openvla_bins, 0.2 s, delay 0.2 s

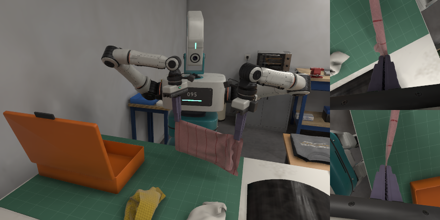R 60 41 1130, 8 95 29, -64 28 -72, 2. L 289 104 951, -5 92 40, 64 -28 72, 2. Base. Camera 629, -1 -94 -34

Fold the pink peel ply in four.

132 131 134 128 128 128 11 132 131 135 128 128 128 0 128 128 128
